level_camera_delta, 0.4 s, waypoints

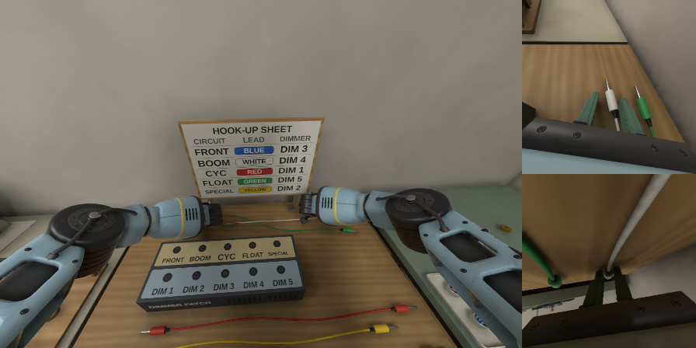R 319 583 498, 71 61 34, -43 0 90, 19. L -318 583 434, -75 61 26, 33 0 94, 37. Base. Camera 599, 0 60 80, 100 0 0

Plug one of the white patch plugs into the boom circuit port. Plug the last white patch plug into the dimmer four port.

R500500503500500501481 L500500502500500499463 B500500500
